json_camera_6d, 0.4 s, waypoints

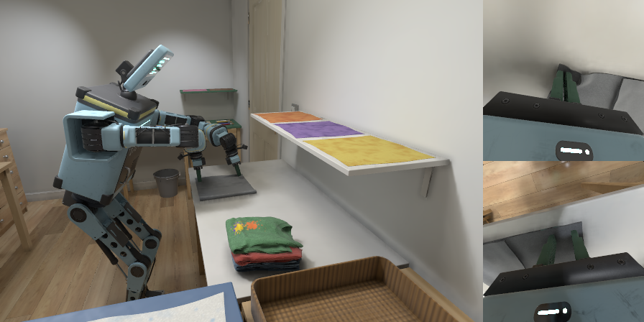R -234 96 1518, 9 94 34, -24 -31 92, 30. L -15 72 1572, 28 88 38, 23 32 -92, 4. Base. Camera 598, -1 -95 -33
{"right": {"position": [-0.234, 0.096, 1.518], "rotation": [-0.968, 0.158, -0.195, -0.236, -0.311, 0.921], "gripper": 0.030}, "left": {"position": [-0.015, 0.072, 1.572], "rotation": [0.930, -0.349, 0.116, 0.234, 0.317, -0.919], "gripper": 0.004}, "base": [0.000, 0.000, 0.000]}

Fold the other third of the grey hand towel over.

{"right": {"position": [-0.233, 0.099, 1.517], "rotation": [-0.968, 0.158, -0.193, -0.235, -0.313, 0.920], "gripper": 0.021}, "left": {"position": [-0.014, 0.073, 1.573], "rotation": [0.931, -0.345, 0.117, 0.233, 0.317, -0.919], "gripper": 0.006}, "base": [0.000, 0.001, 0.000]}
